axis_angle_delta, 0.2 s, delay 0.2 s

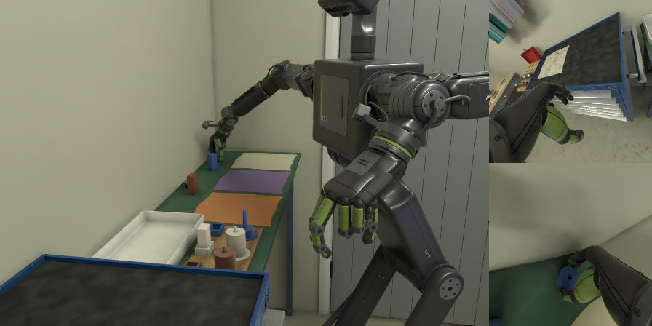R 262 -787 18, -1 0 -100, 26 -97 -1, 41, tips 15 17 124, 24 73 125, 7 73 125, -9 41 60, -21 40 54. L 330 527 238, 1 0 -100, -99 -17 -1, 64, tips 15 -7 125, 24 -86 125, 6 -86 125, -10 -40 66, -22 -39 60. Base. Camera 620 1065 532, -24 -93 -28, -97 26 -2

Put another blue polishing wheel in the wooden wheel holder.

right position: -0.1 0.3 4.0; gripper: 2.6; thumb: 0.1 1.3 -0.2; index: -0.1 -0.7 -0.1; middle: 0.0 -0.8 -0.2; ring: -0.1 0.1 -0.3; little: 0.0 0.0 -0.2
left position: 0.0 0.0 0.0; thumb: 0.0 0.0 0.0; index: 0.0 0.0 0.0; middle: 0.0 0.0 0.0; ring: 0.0 0.0 0.0; little: 0.0 0.0 0.0
base: 0.0 0.0 0.0
